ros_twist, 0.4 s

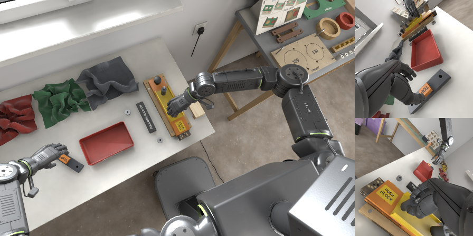R 431 35 92, 0 0 -100, -14 99 0, 18, tips 13 25 104, 17 55 105, 3 55 105, -10 51 102, -23 52 92. L 409 531 73, 0 1 -100, -53 85 1, 44, tips 13 -11 104, 18 -68 105, 3 -67 105, -11 -68 102, -23 -69 92. Base. Camera 244 231 866, 20 -23 -95, -36 -92 15

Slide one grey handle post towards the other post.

right_twist: {linear: {x: 0.000, y: -0.002, z: 0.122}, angular: {x: 0.00, y: 0.00, z: 0.00}}
right_gripper: {position: 0.003}
right_thumb: {thumb_x: -0.001, thumb_y: 0.004, thumb_z: -0.002}
right_index: {index_x: 0.001, index_y: -0.002, index_z: 0.000}
right_middle: {middle_x: 0.000, middle_y: -0.003, middle_z: 0.000}
right_ring: {ring_x: 0.000, ring_y: -0.005, ring_z: 0.000}
right_little: {little_x: 0.000, little_y: 0.000, little_z: 0.000}
left_twist: {linear: {x: 0.000, y: -0.001, z: 0.002}, angular: {x: 0.00, y: 0.00, z: 0.00}}
left_gripper: {position: 0.044}
left_thumb: {thumb_x: 0.000, thumb_y: 0.000, thumb_z: 0.000}
left_index: {index_x: 0.000, index_y: 0.000, index_z: 0.000}
left_middle: {middle_x: 0.000, middle_y: 0.000, middle_z: 0.000}
left_ring: {ring_x: 0.002, ring_y: 0.000, ring_z: 0.000}
left_little: {little_x: 0.000, little_y: 0.000, little_z: 0.000}
cmd_vel: {linear: {x: 0.000, y: 0.000}, angular: {z: 0.000}}
